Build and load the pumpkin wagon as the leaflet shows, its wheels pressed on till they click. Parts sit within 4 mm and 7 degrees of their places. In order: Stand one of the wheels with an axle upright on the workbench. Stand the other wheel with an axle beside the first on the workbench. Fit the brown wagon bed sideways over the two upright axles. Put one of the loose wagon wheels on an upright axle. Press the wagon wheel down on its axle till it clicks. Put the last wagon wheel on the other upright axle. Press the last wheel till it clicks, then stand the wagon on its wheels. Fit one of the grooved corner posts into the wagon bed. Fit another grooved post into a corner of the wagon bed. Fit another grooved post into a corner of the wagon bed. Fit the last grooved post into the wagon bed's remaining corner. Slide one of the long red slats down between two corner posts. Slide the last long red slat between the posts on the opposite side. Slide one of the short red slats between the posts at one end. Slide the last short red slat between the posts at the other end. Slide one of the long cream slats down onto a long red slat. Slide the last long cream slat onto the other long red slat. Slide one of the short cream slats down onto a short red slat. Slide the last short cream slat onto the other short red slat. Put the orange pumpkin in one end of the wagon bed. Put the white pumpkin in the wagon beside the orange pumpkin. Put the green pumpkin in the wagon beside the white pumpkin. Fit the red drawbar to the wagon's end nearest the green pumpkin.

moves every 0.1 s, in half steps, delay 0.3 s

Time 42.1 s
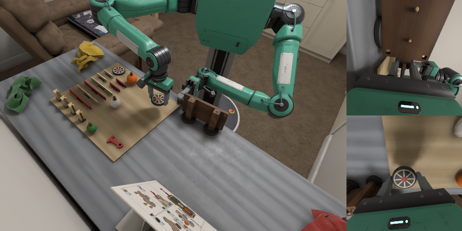C551 R492659403500600500415501553067e432597473 L516664402442500419498400502028e626660398

R596468461
R605486456
R608498456500500500500
R608500456
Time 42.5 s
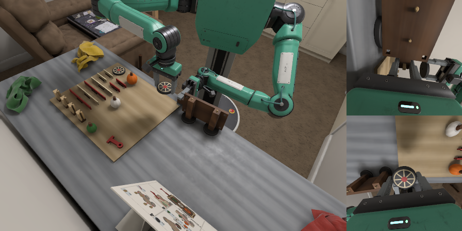C551 R503642398500600500416500554067e440590462 L516664402442500418498400502028e626660398

R609500458e585494426
R609498458e586490435
R604498459
R596504461
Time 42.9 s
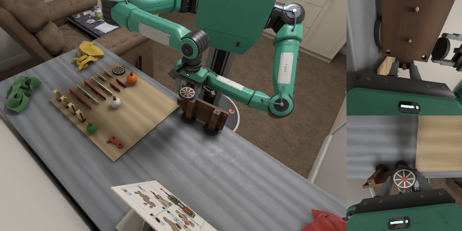C551 R525642388500600501416500554067e457589445 L516664402442500419498400502028e626659398

R572514472
R542522484
R516514495
R503504501
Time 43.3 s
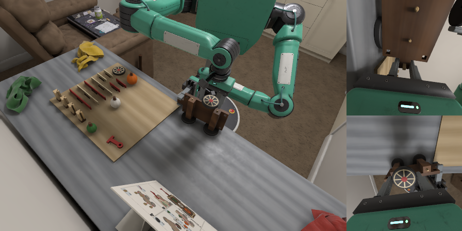C551 R547642379500600501416499554067e474589434 L516664402442500419499400502028e626660398

hold
hold
hold
hold
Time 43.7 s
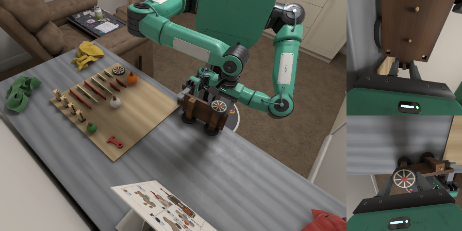C551 R550645378500600500416500554067e476590433 L516664402442500419498400502028e626660398

hold
R499500503
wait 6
R504506502
R504514502
R503516501
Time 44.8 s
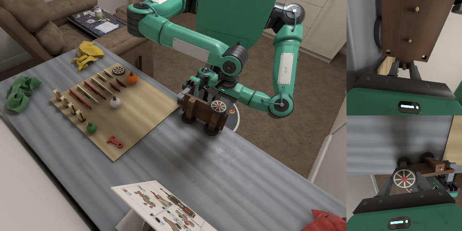C551 R550645378500600500416500554067e476590433 L516664402442500419498400502028e626660398

R501510502
R501508502
R501506502
hold
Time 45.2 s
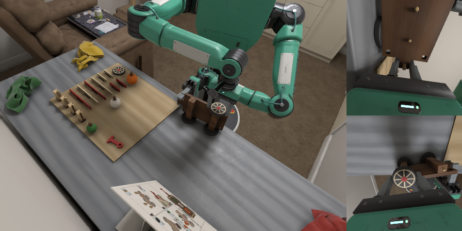C551 R550649378500600500416500553067e476592433 L516664402442500419498400502028e626660398

hold
hold
R499498503499500498510
R499498503499500498509
R499498503500500500500
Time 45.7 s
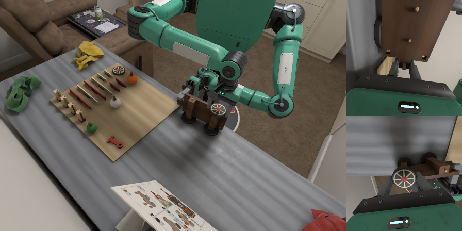C551 R551650378500600500416500553067e476592433 L516664402442500419498400502028e626660398

hold
R501494502500500500504
R501484502
R501480502
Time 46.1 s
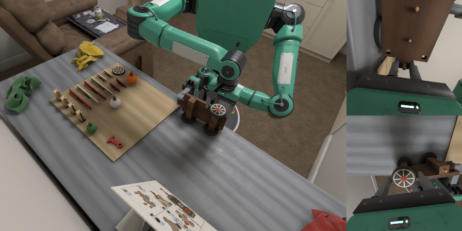C551 R550650378501600500416500553076e476592433 L516664402442500419498400501028e626660398

R501484502
hold
hold
R499498503500500500464
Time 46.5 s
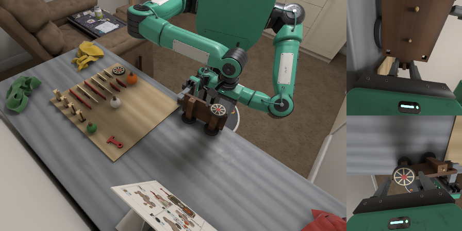C551 R550647378501600500416501554080e476591433 L516664402442500419499400501028e626660398

hold
hold
hold
R501500502
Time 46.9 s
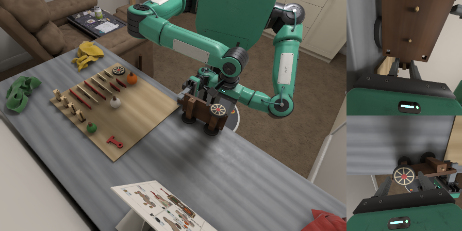C551 R550647378501600500416501554065e476591433 L516664402442500419498400501028e626660398

R501508502
R501516502
R501524502
R501532502
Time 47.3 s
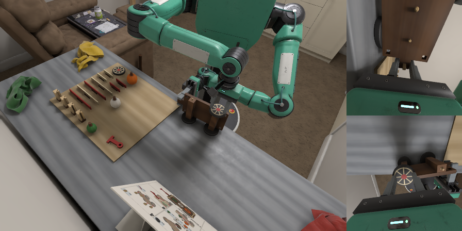C551 R550647378501600500416501554044e476591433 L516664402442500419498400502028e626660398

hold
hold
R501514502 L500498500
R501498502500500500532
